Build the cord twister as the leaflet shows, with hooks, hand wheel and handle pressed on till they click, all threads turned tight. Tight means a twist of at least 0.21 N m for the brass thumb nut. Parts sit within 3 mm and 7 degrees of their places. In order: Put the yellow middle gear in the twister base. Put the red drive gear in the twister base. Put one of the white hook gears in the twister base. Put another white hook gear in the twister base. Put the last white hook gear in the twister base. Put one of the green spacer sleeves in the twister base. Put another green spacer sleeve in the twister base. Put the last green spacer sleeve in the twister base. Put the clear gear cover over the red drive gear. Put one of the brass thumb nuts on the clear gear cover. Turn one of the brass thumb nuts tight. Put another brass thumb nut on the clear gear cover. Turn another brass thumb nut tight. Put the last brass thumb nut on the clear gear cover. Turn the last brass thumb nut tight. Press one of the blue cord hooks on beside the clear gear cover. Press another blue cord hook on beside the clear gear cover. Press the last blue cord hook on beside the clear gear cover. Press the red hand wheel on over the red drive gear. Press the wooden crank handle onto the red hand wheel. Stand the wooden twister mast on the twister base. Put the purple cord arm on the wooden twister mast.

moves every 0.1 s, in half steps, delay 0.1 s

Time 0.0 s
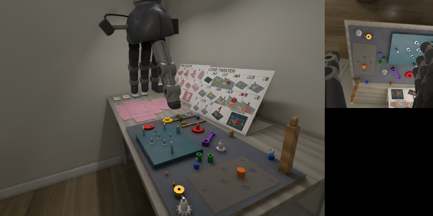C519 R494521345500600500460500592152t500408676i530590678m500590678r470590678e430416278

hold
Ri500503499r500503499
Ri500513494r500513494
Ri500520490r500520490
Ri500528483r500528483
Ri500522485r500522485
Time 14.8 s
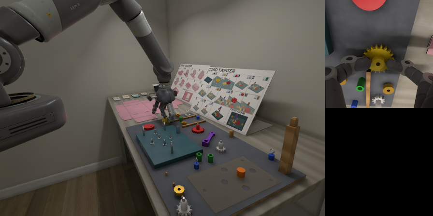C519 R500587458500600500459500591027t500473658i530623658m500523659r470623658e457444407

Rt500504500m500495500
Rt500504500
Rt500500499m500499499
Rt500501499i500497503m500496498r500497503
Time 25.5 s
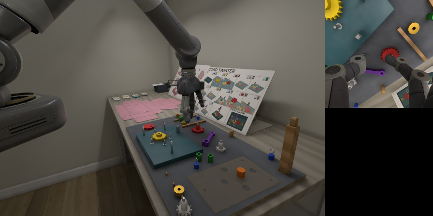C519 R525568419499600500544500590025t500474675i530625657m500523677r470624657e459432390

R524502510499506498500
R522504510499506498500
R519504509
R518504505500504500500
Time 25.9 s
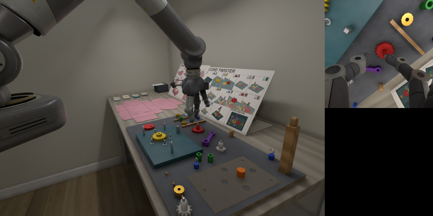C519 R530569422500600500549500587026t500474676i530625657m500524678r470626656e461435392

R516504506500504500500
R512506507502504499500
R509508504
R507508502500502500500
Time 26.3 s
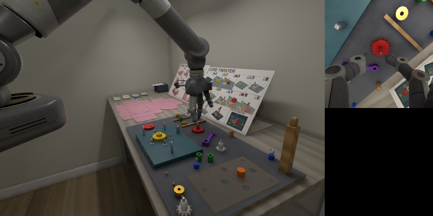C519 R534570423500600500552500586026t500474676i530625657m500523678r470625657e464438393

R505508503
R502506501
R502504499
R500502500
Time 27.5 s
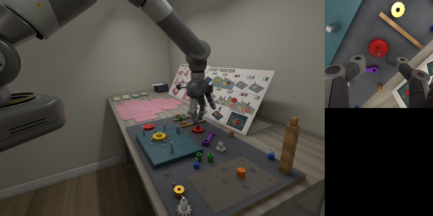C519 R535573424500600500558500581026t500474676i530625657m500523678r470625657e465441394

R499514502500512500500
R499528502
R500538500500502500500t500503500m500496500
R499536498t500504500m500495500
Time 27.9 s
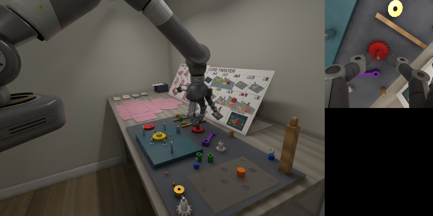C519 R535577424500600500564500577026t500474676i530625657m500523678r470625657e465443396

R500524500t500504500m500495500
R500512500t500504500m500495500
R500504500t500504500m500495500
Rt500504500
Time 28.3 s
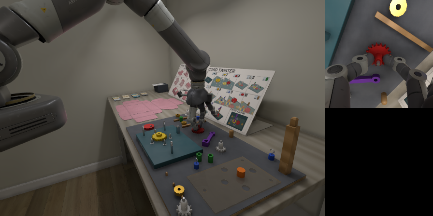C519 R535582424500600500564500577015t500479675i530625657m500517678r470625657e467446397

Rt500499500m500499499
Rt500502499i500498502m500495498r500499501
R500494500t500505498i500493506m500490496r500495505
R500486500i500493506m500491497r500491508
R498476501i500492506r500491507
R495466497i500492506r500492506
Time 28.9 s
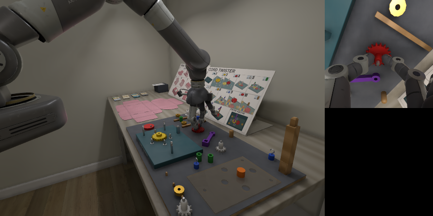C519 R535581424500600500564500577012t500480675i530620661m500515678r470621661e467445396

R489450491500504500500i500492506r500492506e474464497
R480440481500508500500i500492505r500492505
R464442469500512500500i500492505r500492505
R447452455498516501500i500492505r500494504
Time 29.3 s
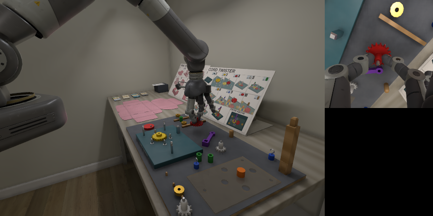C519 R532571422500600501566499575012t500480675i530610668m500515678r470610668e461437395

R434468444498518501500i500492505r500493504
R426482440499520502500i500492504
R425494436501522502500r500497501
R425502436501522502500i500496502r500497501
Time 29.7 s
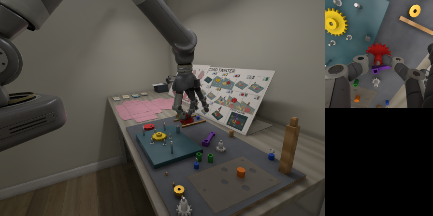C519 R519563410500600500576499565012t500480675i530601674m500515678r470602674e451424389

R426506438499522502500i500496501r500497501
R429508442498522501500i500497501r500495502
R439516449498518501500
R453522462499514502500
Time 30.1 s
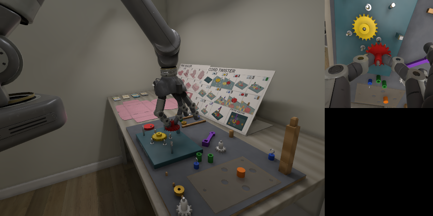C519 R503564397501600501586499551012t500480675i530595676m500515678r470598675e444416383

R474526476499508502500
R489524491
R495514497
R499504498500500500500
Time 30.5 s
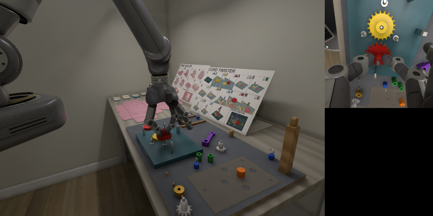C519 R496569391500600500589500545012t500480675i530595676m500515678r470596676e444416382

R500500500
hold
hold
R501506502498502501500
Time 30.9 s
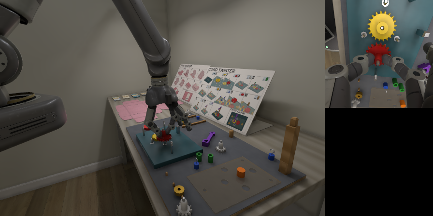C519 R496570391500600500589500545012t500480675i530595676m500515678r470596676e445416382

R502512501498504501500
R501512502
R501510502
R500510500
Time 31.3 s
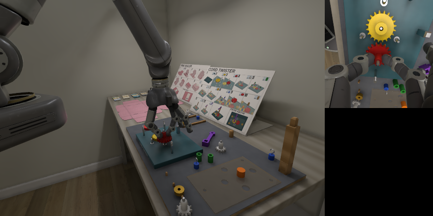C519 R496572391500600499590501544012t500480675i530595676m500515678r470596676e446418383

R500510500
R500510500
R500510500
R500512500
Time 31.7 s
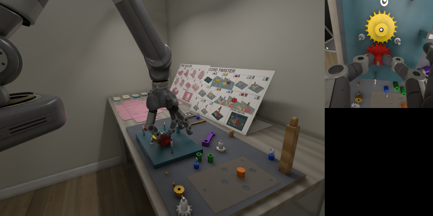C519 R496574391500600499590501544012t500480675i530595676m500515678r470596676e447419384

R500514500
hold
R500502500
hold
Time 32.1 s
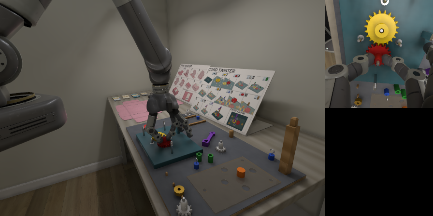C519 R496577391499600499590501544012t500480675i530595676m500515678r470596676e449421385

hold
Rt500504499m500495499
Rt500501500m500498500
Rt500499500m500501500
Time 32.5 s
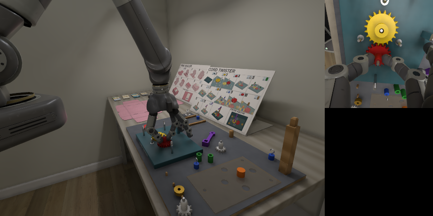C519 R496577391500600499590501544012t500480675i530595676m500515678r470596676e449421384

Rt500498500m500502500
Rt500496500m500503500
Rt500495500m500504500
Rt500494500i500514493m500507500r500514493
Rt500495500i500517491m500508500r500517491
Ri500517490m500507500r500520488
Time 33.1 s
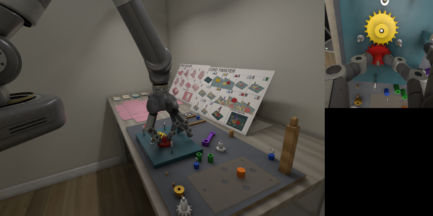C519 R496577391500600499590501544021t500475676i530597675m500519678r470598675e449421384

Ri500516489m500505500r500514490
R500498500t500502500i500515489m500502500r500513490
R500488500t500507498i500508494m500489497r500506495
R501476496t500514495i500497503m500477492r500501499
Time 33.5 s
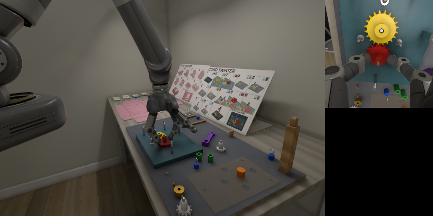C519 R496576391500600499590501544031t500472676i530620661m500526678r470619662e449421384

R500462487500498500500t500502500i500502498m500497500r500504497
R503452474500494500500t500497502m500508503
R508456450500492500500
R510468426500488500500
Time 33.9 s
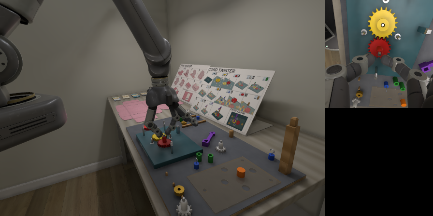C519 R496569388500600499589500546016t500478674i530622659m500517676r470623658e444416380

R513486409500484500500
R514502398501482502500
R513512396501482502500t500499500
R515516396498484501500
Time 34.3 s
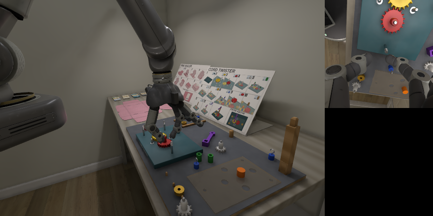C519 R499565369500600500583500556025t500475676i530624657m500524678r470623658e446413369

R513516396498484499500
R514516398500482500500
R516516397500482500500
R514516398500482500500
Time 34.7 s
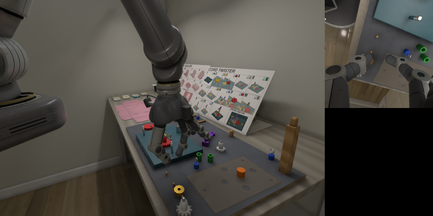C519 R502568346500600500575500566026t500474676i530624657m500524678r470623658e453415357

R512514411499484498500
R509512424499488498500
R507508446500492500500
R506504465498494501500
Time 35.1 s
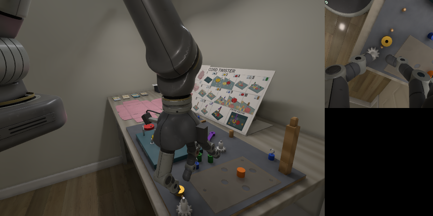C519 R505572326500600501566500575026t500474676i530624657m500524678r470623658e458418344

R501502483
hold
hold
hold
